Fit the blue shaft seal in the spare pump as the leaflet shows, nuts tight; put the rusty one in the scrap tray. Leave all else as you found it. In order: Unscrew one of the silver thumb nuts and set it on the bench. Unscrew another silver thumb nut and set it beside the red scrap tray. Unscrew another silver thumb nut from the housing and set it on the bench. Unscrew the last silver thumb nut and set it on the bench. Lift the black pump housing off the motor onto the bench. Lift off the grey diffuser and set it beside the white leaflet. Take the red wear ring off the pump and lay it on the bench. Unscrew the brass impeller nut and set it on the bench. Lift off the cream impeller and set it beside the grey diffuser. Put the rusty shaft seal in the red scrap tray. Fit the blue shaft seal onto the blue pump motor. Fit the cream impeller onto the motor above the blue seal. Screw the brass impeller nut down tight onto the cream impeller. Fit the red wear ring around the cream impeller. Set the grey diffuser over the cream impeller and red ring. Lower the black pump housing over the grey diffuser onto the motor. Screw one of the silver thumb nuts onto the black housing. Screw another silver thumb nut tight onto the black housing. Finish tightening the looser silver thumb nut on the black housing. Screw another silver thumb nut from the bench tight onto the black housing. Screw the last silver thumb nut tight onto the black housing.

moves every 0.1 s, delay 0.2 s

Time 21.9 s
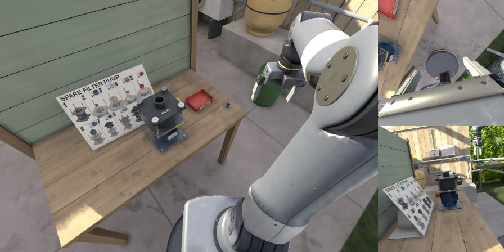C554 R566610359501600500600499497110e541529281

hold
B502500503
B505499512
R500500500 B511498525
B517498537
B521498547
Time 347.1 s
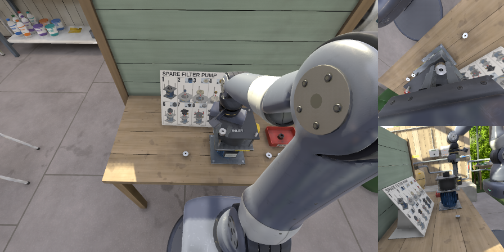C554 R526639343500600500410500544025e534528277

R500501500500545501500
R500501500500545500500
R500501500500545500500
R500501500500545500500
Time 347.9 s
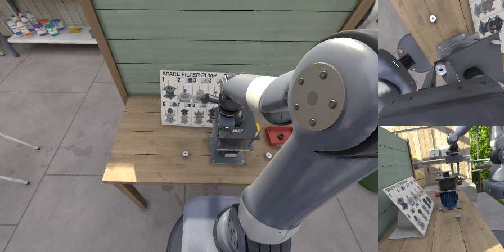C554 R526641344500600500526500596025e533528278

R501501501500546500500
R501501501500545500500
R501500501500545500500
R501501501500545500500
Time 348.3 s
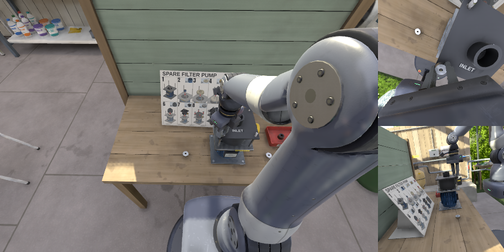C554 R526641344500600500582500557025e533528279

R501501501500545499500
R501501500500545499500
R501501500500545499500
R501501500500546499500
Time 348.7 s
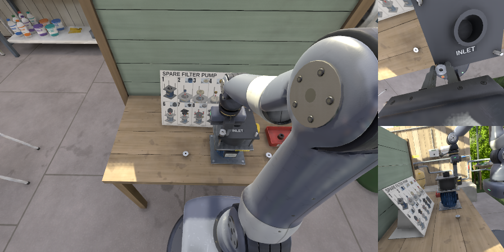C554 R526641344500600500600500492025e533528279

R502501500500545499500
R502501500500545499500
R502501500500546499500
R501501500499546499500
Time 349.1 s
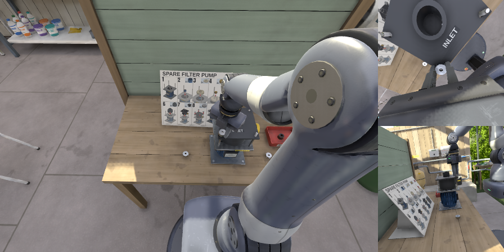C554 R527641344500600500572501431025e534528279

R501501499499545499500
R501501499499545499500
R501501499499545499500
R501501499499545499500
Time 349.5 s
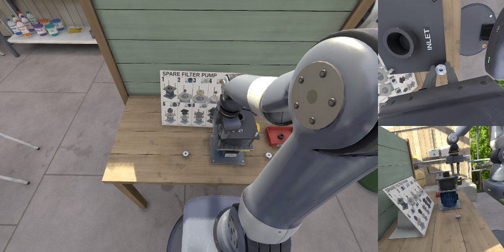C554 R527641344500600501511501401025e534528278

R501502499499545500500
R501502499499545500500
R501502499499544500500
R501502499499537500500
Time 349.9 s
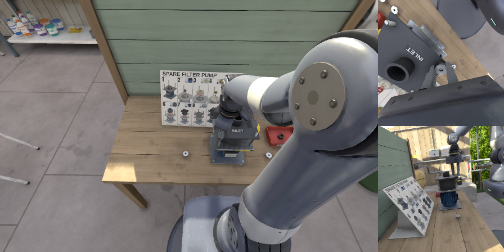C554 R527641343500600501445501417025e534528278

R501502499499527500500
R501502499499515500500
hold
R501502499499501500500
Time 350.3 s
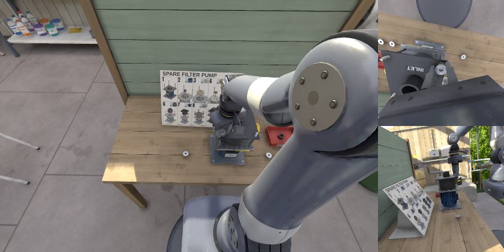C554 R527641343500600501409501458025e534528278

hold
R501500500500500500500
hold
hold
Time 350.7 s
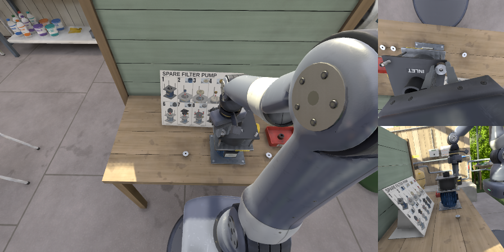C554 R527641343500600501407500463025e534528278

hold
R501500500500500500500
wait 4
R501501499499489500511
R501501499499477500500
R501501500499462500500
R500500500500448500500
R500500500500443500500
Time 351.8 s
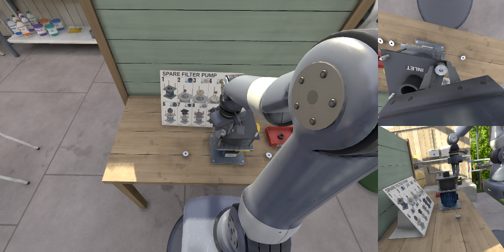C554 R527642343500600500415500448036e534528278

R500500499500441501500
R500500500500441501500
R501499500500441500500
R501499500500441500500
